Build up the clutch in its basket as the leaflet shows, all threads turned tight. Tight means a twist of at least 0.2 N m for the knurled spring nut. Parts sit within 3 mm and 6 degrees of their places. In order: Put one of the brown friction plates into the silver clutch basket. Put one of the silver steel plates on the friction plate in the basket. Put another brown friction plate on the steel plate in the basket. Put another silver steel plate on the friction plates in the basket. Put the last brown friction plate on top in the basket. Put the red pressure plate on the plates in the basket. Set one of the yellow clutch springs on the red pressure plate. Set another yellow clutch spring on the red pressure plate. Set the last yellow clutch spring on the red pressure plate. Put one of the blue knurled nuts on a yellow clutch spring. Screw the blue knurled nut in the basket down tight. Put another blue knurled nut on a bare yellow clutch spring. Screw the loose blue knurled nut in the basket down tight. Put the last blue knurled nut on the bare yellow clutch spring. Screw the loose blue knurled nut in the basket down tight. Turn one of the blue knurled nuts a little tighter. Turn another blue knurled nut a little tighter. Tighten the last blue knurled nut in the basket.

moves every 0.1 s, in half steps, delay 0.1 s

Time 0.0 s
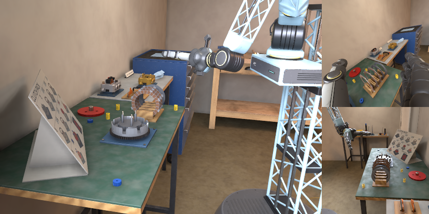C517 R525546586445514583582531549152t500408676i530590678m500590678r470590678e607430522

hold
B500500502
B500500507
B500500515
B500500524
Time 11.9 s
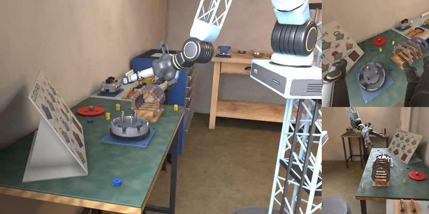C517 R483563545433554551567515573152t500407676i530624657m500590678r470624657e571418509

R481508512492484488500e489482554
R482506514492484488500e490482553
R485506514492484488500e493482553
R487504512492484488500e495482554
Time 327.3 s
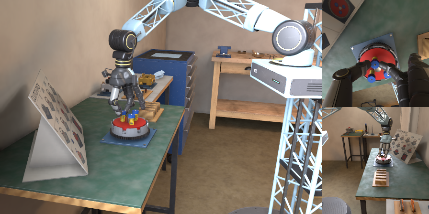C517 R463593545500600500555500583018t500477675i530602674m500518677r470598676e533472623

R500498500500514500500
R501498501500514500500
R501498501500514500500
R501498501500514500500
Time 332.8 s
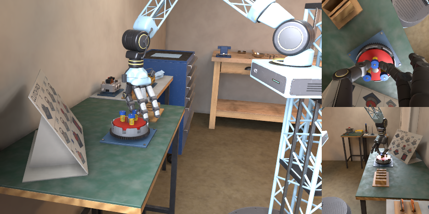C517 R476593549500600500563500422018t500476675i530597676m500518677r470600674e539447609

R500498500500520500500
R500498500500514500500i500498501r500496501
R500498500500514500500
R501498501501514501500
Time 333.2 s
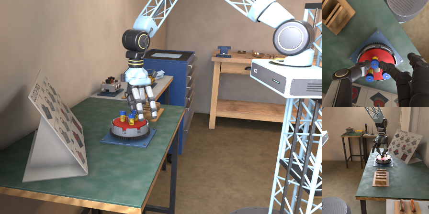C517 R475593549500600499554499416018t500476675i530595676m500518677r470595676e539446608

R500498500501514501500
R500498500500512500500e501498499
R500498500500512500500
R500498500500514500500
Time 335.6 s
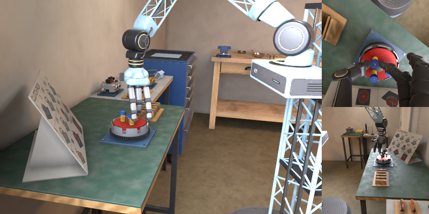C517 R475593549500600500533500405025t500473675i530595676m500521678r470595675e539444604

Rt500496500m500504499
Ri500506497m500504500r500506497
Rt500499500i500516491m500503500r500517491
R500490500t500501500i500517490r500519489
R500478500500498500500i500516489r500515490
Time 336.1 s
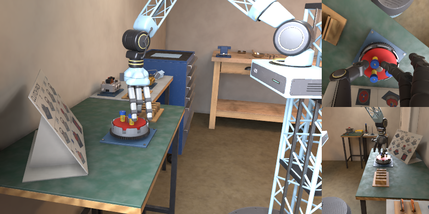C517 R475593549500600500533500405032t500470675i530606671m500525678r470607670e540443604

R501472499500474500500i500514490r500512491
R500476494500442500500i500511492r500509493
R498484490500418500500r500507495
R495490485500408500500i500502498
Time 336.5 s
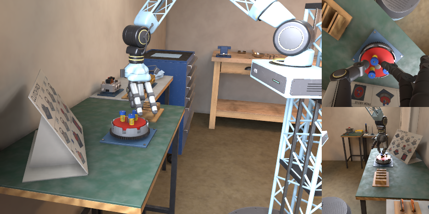C517 R475587548500600500557500418032t500471675i530623658m500526678r470622659e542444608

R496494478501404499500i500501499
R494498476501404499500i500502498e486540528
R496500475500404500500e485542526
R496502475500406500500e484542524
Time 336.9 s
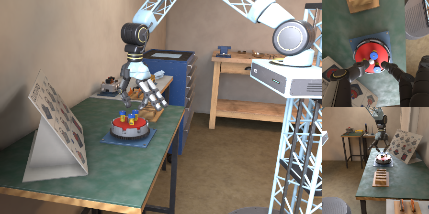C517 R474586544500600500596500472032t500471675i530622659m500526678r470625657e539452614

R494502473500406500500i500503497
R493506475500404500500
R495506479500404500500
R498508485500408500500
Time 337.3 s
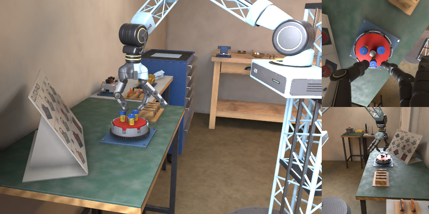C517 R473587538500600500592500540032t500471675i530622659m500526678r470625657e536460617

R499514489500424500500
R498518493500444500500
R500520497500468500500
R501520499500488500500
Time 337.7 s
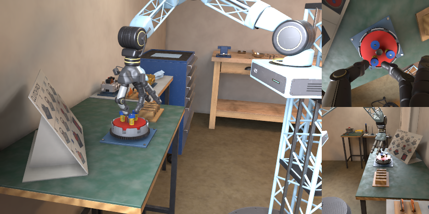C517 R473590536500600500561500579032t500471675i530622659m500526678r470625657e533466619

R501516499
R500506500
hold
hold
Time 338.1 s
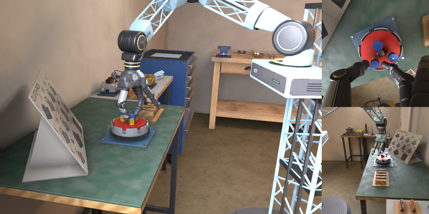C517 R473593536500600500559500580032t500471675i530622659m500526678r470625657e533467619

Ri500503498
Rt500503500m500496500
R501500501t500504500
Rm500496500
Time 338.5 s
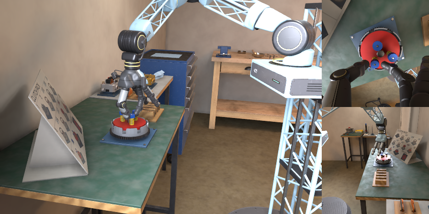C517 R473592536500600500560500580029t500472675i530624658m500524678r470625657e533467619

Rt500504500m500495500
R501500501500504500500t500499500
R501500501500512500500m500495500
R501500501500522500500t500502499m500498499e501498499
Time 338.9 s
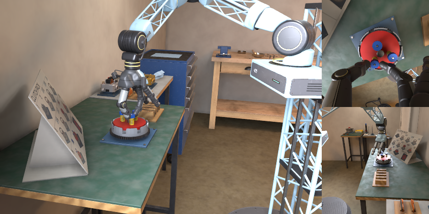C517 R473592537500600500561500579023t500473676i530625657m500520678r470625657e533467619

R500500500500530500500t500514496i500496504m500484494r500498502
R501500499500534500500t500523491i500493506m500471485r500494505
R501500499500536500500t500527489i500493506m500464481r500492507
R500500500500536500500i500492506r500492506
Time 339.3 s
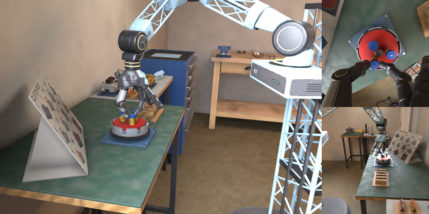C517 R473593536500600500577500564019t500475675i530620661m500518677r470621660e533465618

R501498501500536500500t500526489i500492506m500464481r500492506
R501498501500536500500i500492506r500492506
R501500501500536500500i500492505r500492505
R501498501500530500500i500492505r500492505
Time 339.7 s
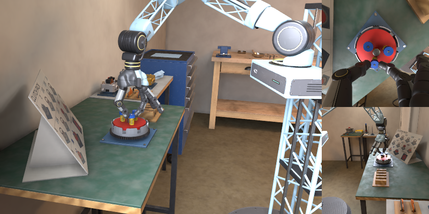C517 R473593536500600500590500543019t500476675i530611668m500518677r470611668e533462615

R501498501500520500500i500492505
R501500501500514500500i500492504r500494503
R501498501500514500500
R500500500500498500500i500496502r500495503
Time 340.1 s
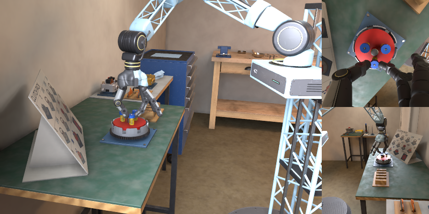C517 R473593536500600500595500530019t500475675i530601674m500518677r470603673e533461614

Ri500495502r500495503
hold
Rr500498501
hold
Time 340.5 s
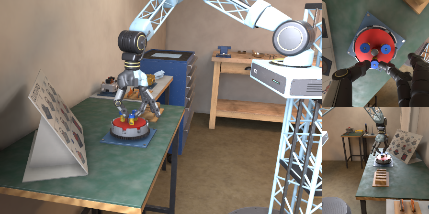C517 R473593536500600500595500532019t500476675i530595676m500518677r470597676e533461614

Rt500520492m500472487
Rt500507498m500490497
Rt500499500m500500501
Rm500501500
hold
Rt500500499m500500499
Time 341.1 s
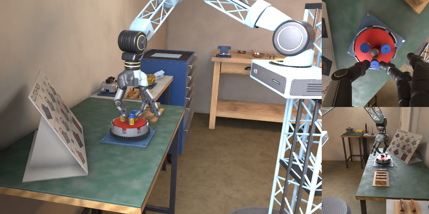C517 R473593536500600500595500532023t500474676i530595676m500520678r470598676e533461614

Rt500498499m500502499
Rt500494500i500510495m500507500r500509495
Rt500493500i500519489m500509500r500516491
Rt500496501i500520488m500506501r500516490
R500494500t500499501i500518488r500512491
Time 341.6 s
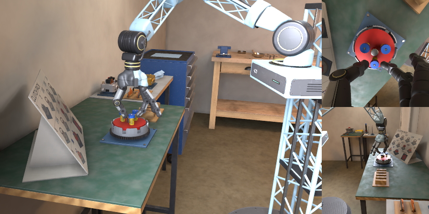C517 R473593536500600500595500532035t500468675i530607669m500527678r470610669e533461614

R503466500499500504500t500502501i500511492r500506495
R506438503499500510500t500502500i500508494r500508494e536452511
R522426509499502526500r500507495e560442535
R535432512495502539500i500503497e580428542
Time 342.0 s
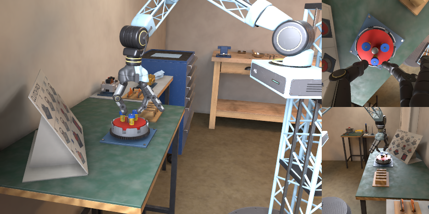C517 R474584537495600500595505532036t500469676i530623659m500528678r470616665e540453617

R545442516492502542500i500501499r500505496e588416528
R549450514495502536500r500506494
R543462512496500526500e571420486
R535470512498500517500r500504496e557438484
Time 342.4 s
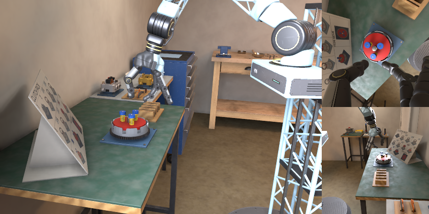C517 R482573539468595497590532530036t500469676i530625657m500528678r470621660e557436619

R520482510e534466492
R509494502499500501500r500505496
Rr500505496
hold
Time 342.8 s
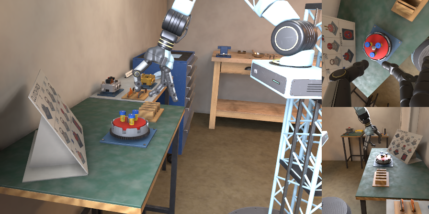C517 R486570541463593496588537529036t500469676i530625657m500528678r470623659e561432619

Rr500501499
Rr500501499
hold
hold
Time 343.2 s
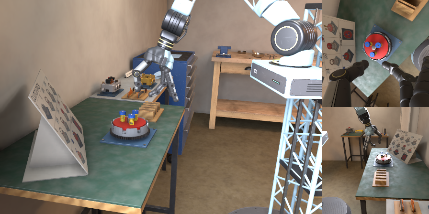C517 R486570541463593496588537529036t500469676i530625657m500528678r470623658e561432619

hold
hold
hold
hold
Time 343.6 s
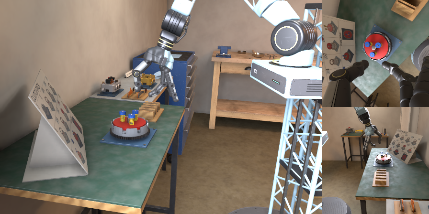C517 R486570541463593496588537529036t500469676i530625657m500528678r470623658e561432619

hold
hold
hold
hold
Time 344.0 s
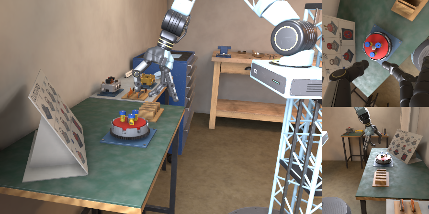C517 R486570541463593496588537529036t500469676i530625657m500528678r470623658e561432619

done
